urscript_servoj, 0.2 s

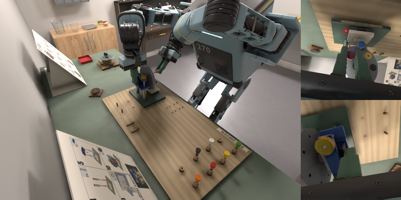R joints 130 10 -98 69 -78 88 -33, 587 -37 135, 1 0 -100, 100 1 1, 0. L joints 144 -7 -109 115 69 -85 121, 427 -67 117, 68 4 -74, 3 100 9, 14. Torso joints 382. Base. Camera 856 522 522, -41 -65 -64, -83 55 -3
servoj([2.2704, 0.1764, -1.7072, 1.1959, -1.3581, 1.5438, -0.5772]) # right
rq_move(255) # right
servoj([2.5190, -0.1201, -1.9036, 2.0118, 1.2008, -1.4791, 2.1179]) # left
rq_move(222) # left
set_torso([0.382])
set_base([0.000, 0.000, 0.0000])

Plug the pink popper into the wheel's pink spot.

servoj([2.2699, 0.1768, -1.7075, 1.1987, -1.3568, 1.5442, -0.5755]) # right
servoj([2.4675, -0.1269, -1.9646, 2.0050, 1.0845, -1.4460, 2.2388]) # left
rq_move(254) # left
set_base([0.000, 0.000, 0.0001])
